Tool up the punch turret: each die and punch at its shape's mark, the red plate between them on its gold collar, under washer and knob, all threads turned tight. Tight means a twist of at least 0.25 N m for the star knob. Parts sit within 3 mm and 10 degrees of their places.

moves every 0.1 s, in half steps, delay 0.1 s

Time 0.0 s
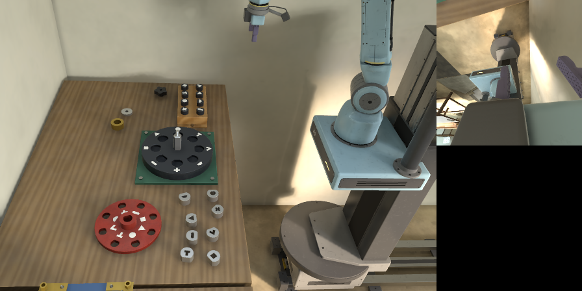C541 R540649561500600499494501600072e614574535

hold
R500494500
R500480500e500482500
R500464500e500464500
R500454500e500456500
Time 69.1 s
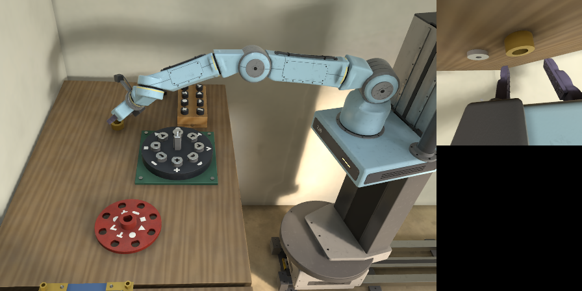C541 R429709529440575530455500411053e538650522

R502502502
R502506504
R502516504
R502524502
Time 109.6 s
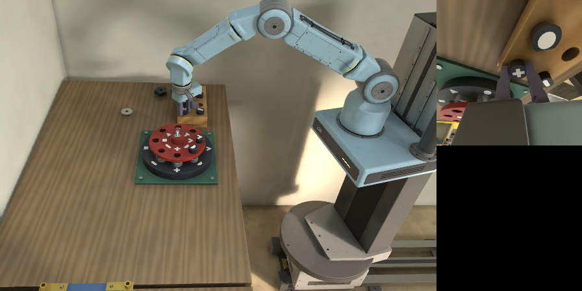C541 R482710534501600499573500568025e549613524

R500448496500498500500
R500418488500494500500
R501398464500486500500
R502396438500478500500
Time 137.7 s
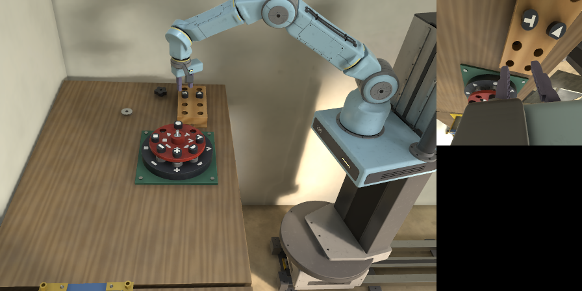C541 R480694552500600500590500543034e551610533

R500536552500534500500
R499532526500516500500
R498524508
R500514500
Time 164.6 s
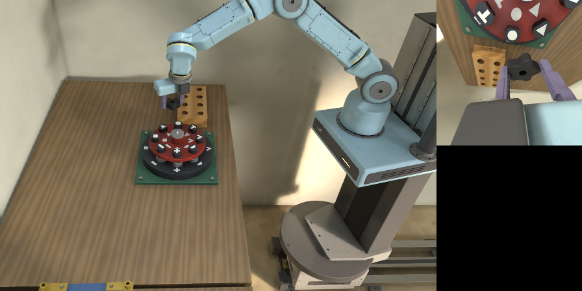C541 R483683504495599509413500451046e556600524

R523504411498492500500
R516508439500494500500
R507512470500496500500
R502516490
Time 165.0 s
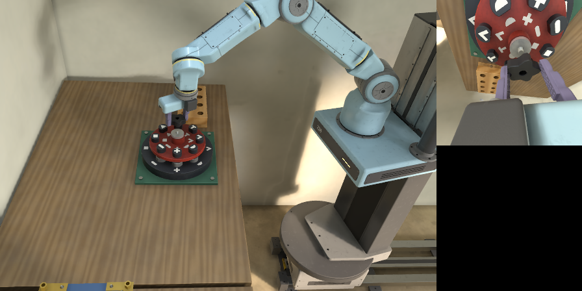C541 R486685490495600508415500447046e557600517

R500514500
R500508500
hold
hold
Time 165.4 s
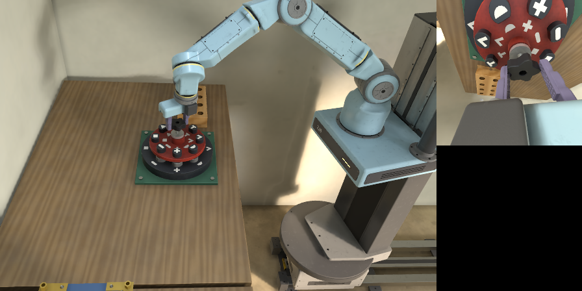C541 R486687490495600508415500447046e556601517

hold
R502502500
R502504500
R500508498
R500514498
R500514500
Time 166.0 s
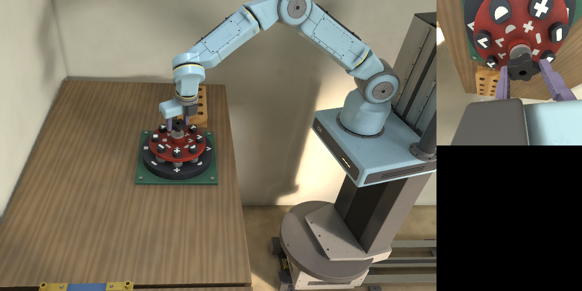C541 R487688490495600508415500447046e555602517

R500508500
R502504500
hold
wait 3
R502502498500512500500
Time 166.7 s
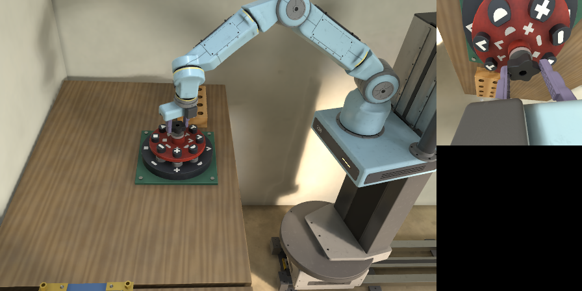C541 R486689490495600508415500447046e555602517

R502502496500528500500
R504500492500556500500
R504500488500582500500
R502500486500594500500
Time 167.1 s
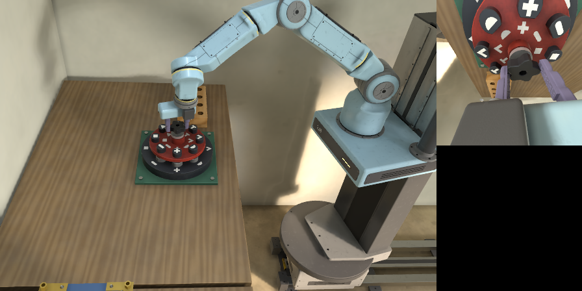C541 R487689488499600509401500484046e555603512

R497500484500596500500
R496500486502600500500
R492500486502600500500e491522478
R490500488502598500500
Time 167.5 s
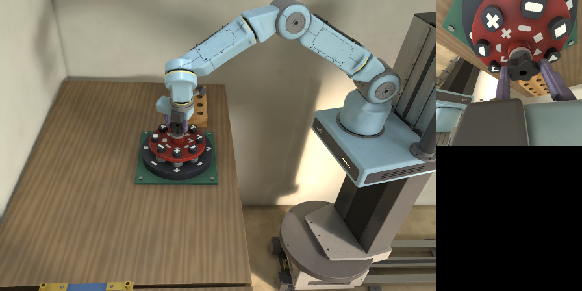C541 R486690484506600508416501554046e554607506

R486500490502600500500
R484500495502600500500
R484500497502600500500
R482500501502598500500
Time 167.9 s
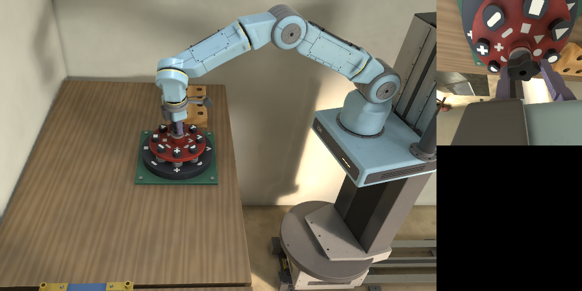C541 R483690482511599501476502597046e552611502

R482500503502598500500
R482500507502598500500
R484500511502598500500
R484500513502598500500
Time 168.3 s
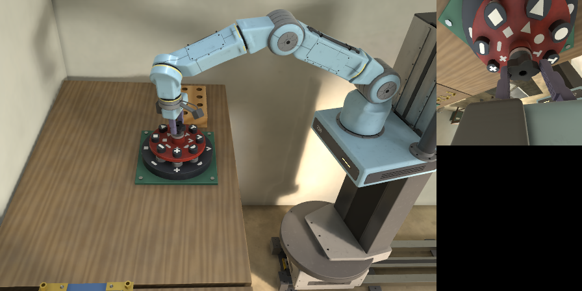C541 R479690482509599493548501588046e551614501

R487500516502598500500
R491500518502598500500
R493500520502598500500
R495500520502598498500
